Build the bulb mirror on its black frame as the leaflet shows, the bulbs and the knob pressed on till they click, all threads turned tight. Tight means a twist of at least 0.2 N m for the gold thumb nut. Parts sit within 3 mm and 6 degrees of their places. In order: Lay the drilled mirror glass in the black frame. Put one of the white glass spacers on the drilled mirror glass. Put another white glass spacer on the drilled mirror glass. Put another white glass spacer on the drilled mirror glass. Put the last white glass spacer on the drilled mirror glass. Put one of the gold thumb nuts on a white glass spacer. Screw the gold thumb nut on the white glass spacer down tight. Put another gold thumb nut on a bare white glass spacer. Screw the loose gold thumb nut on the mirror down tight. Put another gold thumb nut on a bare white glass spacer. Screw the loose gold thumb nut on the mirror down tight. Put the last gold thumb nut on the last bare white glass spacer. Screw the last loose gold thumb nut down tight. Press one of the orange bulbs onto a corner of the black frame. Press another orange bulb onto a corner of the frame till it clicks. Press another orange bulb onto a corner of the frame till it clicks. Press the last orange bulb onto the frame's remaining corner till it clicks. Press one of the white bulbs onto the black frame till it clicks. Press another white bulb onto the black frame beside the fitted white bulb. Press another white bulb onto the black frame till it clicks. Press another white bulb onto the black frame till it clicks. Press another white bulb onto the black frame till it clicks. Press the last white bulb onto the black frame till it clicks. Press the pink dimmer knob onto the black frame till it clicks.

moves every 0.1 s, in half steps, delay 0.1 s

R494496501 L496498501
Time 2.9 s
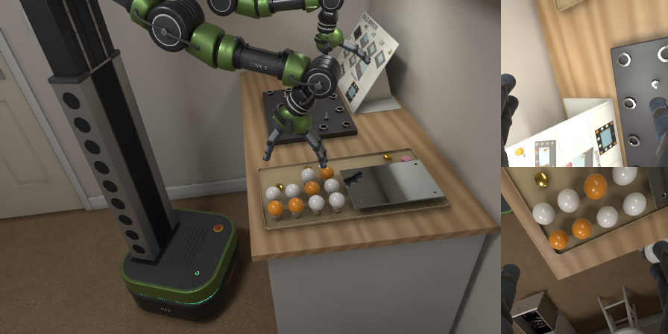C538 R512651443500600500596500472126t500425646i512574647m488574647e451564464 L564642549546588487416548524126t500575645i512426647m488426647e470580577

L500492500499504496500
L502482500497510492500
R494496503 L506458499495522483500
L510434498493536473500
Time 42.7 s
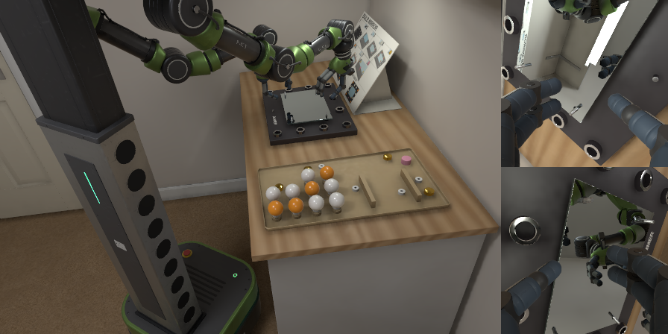C538 R554678579454587480421450465045t500468646i512530646m488530646e504618522 L511677595545587520420549465045t500532645i512469647m488470647e420624556

hold
hold
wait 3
R494496501 L496498501
L494498501
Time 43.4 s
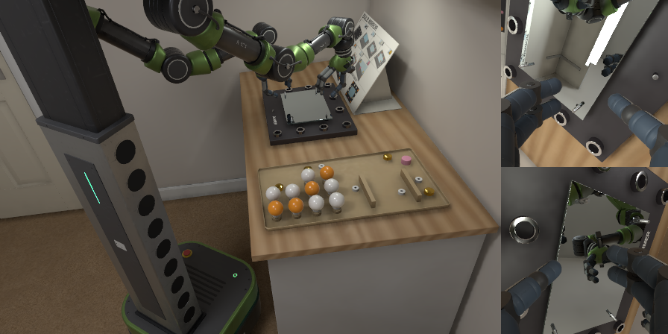C538 R554677579454586480421450465045t500468646i512530646m488530646e504618522 L511676596545587520420549465045t500532645i512469647m488470647e420624556

hold
hold
R496498499
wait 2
R496496489498504500500i500501500m500501500 L490502508508496500500
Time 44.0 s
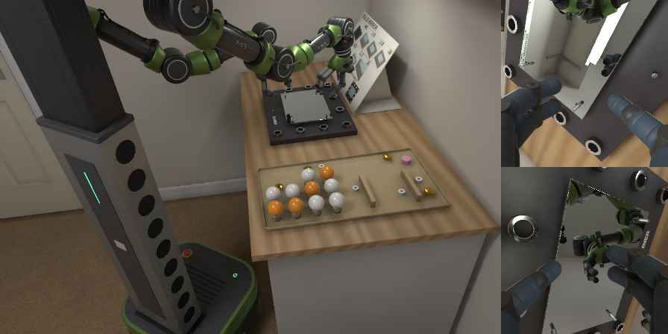C538 R554677579454586480421450465045t500468646i512530646m488530646e504618523 L510676596545587520420549465045t500532645i512469647m488470647e420624556

R497496477496510499500 L478510520516490499500
R503498458494522499500 L457520542535482497500
R508500438492534498500i500501500 L434526564551474492500
R515500417488548498500 L400526580566468485500
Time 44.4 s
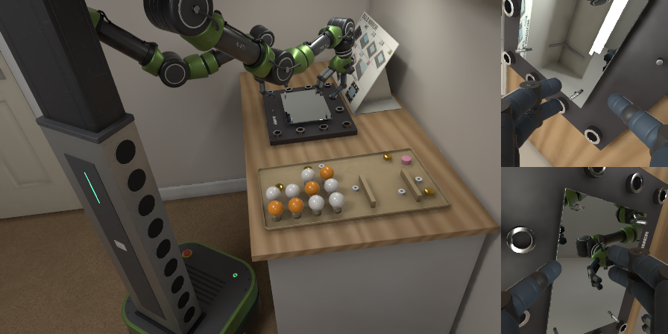C538 R554677575453586482418449472046t500468646i512531646m488531646e503620521 L507679600544584532423554466045t500532645i512469647m488470647e417627554

R520500404487556495500 L373516584572466476500
R526498395487560491500 L346508564560470467500
R530496394488560487500 L329506538540478463500
R532494392489560485500 L321518506513488464500
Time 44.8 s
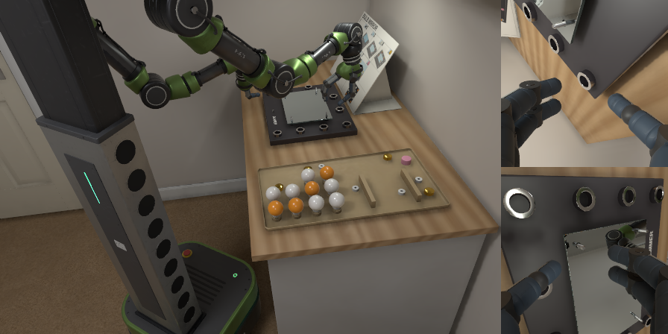C538 R558677559452587492412452504046t500468646i512531646m488531646e502628510 L484682613546559566438575476045t500532645i512469647m488470647e391645544

R532494392489562483500 L320532480494494470500
R533494390489560482500 L325544458480498478500
R533494390490560480500 L330550443473498484500
R531492390490560480500 L336552434469498490500
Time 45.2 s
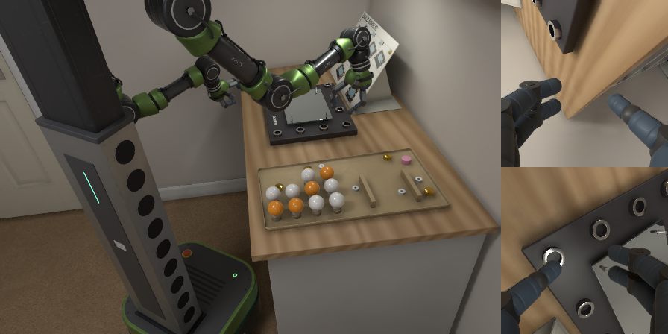C538 R563676544458591502414460532046t500468646i512531646m488531646e500633504 L460686610552556564448581471045t500532645i512469647m488470647e370651536

R529492390490560478500 L339554426468496496500
R525492389492558478500 L343552419469494500500
R523492388493558476500 L344550413469492502500
R521492388493558476500 L345546407470490506500
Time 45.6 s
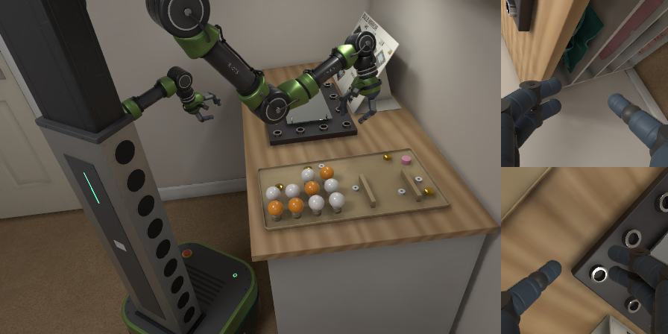C538 R569675525473596510427473563046t500468646i512531646m488531646e496639493 L432696597552566554451575455045t500532645i512469647m488470647e346651518

R519492389491558476500 L348542404472488509500
R515494389491558476500 L351538400473486511500
R511494388491556476500 L354534397475486513500
R509494387491556474500 L355528391476484516500
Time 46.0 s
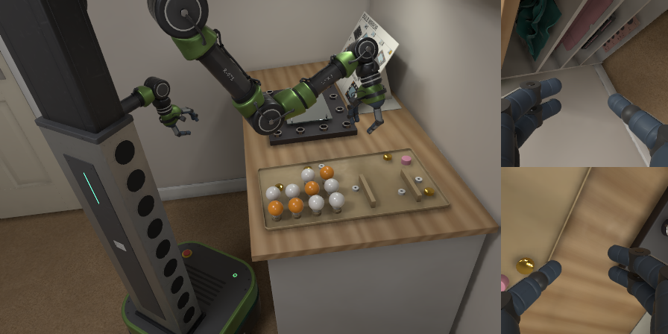C538 R572675510487598512445483582046t500468646i512531646m488531646e493641488 L411702583546575548451566443045t500532645i512469647m488470647e336647506

R505494387491556474500 L358522385476484518500
R500494388491556474500 L361516382478484520500
R498496389491556474500 L365510381477484522500
R495498397491552476500 L377504385479484522500
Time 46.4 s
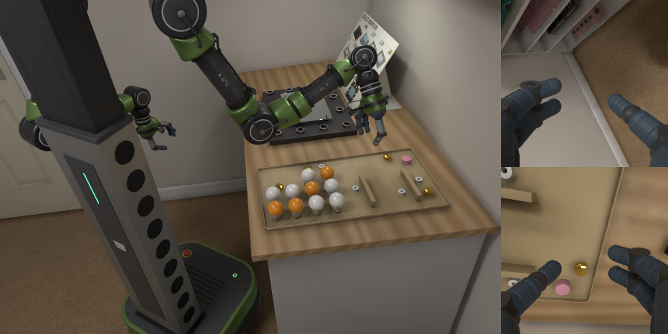C538 R574674492505599509471493595046t500468646i512531646m488531646e488645482 L389706565535584541451554431045t500532645i512469647m488470647e327638489

R493498407492546478500 L391500394481484521500
R492500429493536482500 L417496418487488516500
R494500450494526489500 L441496441489492512500
R495500473 L466496467
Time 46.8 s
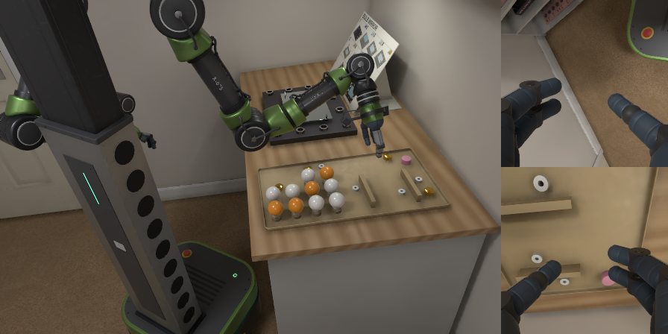C538 R573674477518598502495499600046t500468646i512531646m488531646e482647478 L372706549522591535452541422045t500532645i512469647m488470647e323625473

hold
hold
hold
hold
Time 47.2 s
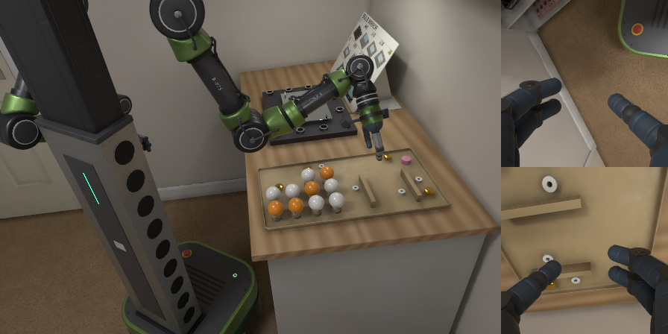C538 R573674476519598501498500600046t500468646i512531646m488531646e482647477 L370706547520592533452539421045t500532645i512469647m488470647e323624472

L498500500
hold
L500502500
hold
R500498502500500498500
L498502502
hold
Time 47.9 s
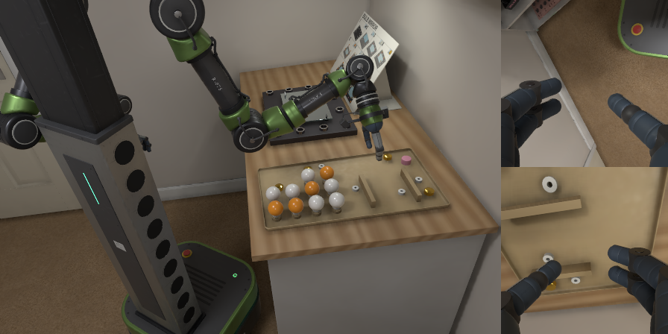C538 R573674476520598501498500600046t500468646i512531646m488531646e482647477 L370706547520592533452539421045t500532645i512469647m488470647e322624472

R498500500
hold
B501501499
B505505495
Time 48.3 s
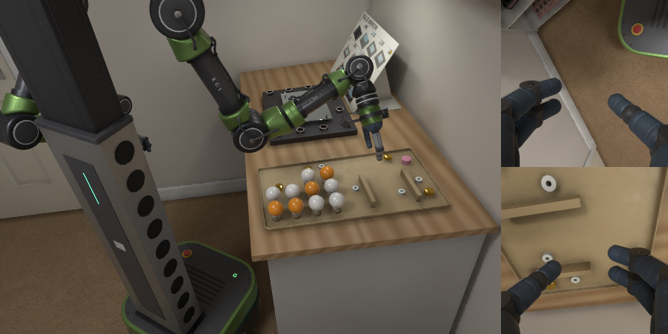C538 R573674476520598501498500600046t500468646i512531646m488531646e482647477 L370706547520592533452539421045t500532645i512469647m488470647e323624472

B514512486
B524521476
B534529467
B541535460
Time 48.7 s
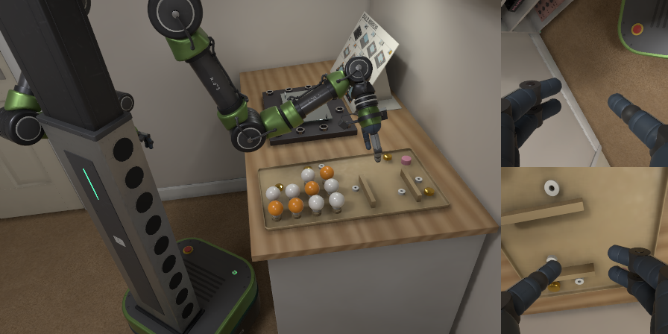C538 R571674475520598501502499600046t500468646i512531646m488531646e480647481 L371706554522592533449540424045t500532645i512469647m488470647e322624482

B546539455
L500500502 B548540453
B547539453
B544537456
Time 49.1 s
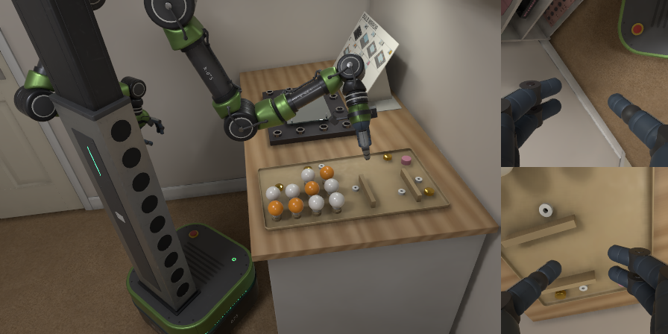C538 R565674478520598497515500599046t500468646i512531646m488531646e476647495 L377706582526592529439539431045t500532645i512469647m488470647e319624516

B538533461
B531527469
B522519478
B512510488
